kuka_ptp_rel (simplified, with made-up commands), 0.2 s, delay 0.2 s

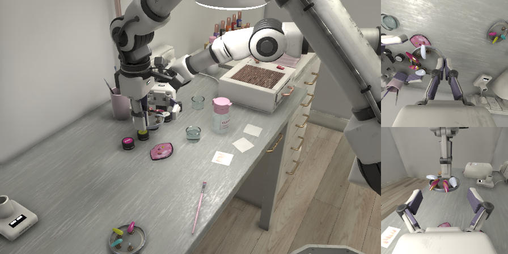R joints 93 -19 35 88 -95 58, 608 163 142, -41 91 0, 91 41 0, 96. L joints 141 -3 93 3 -48 14, 586 230 163, 0 0 -100, -24 97 0, 3. Torso joints 537. Camera 126 733 610, 45 -69 -56, -84 -54 0

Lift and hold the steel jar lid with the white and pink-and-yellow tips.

R: PTP_REL {A1 0.04, A2 0.02, A3 0.09, A4 0.01, A5 -0.01, A6 -0.06}
L: PTP_REL {A1 -0.41, A2 -1.63, A3 -1.16, A4 1.20, A5 -0.29, A6 0.48}
L: GRIP(0.0)
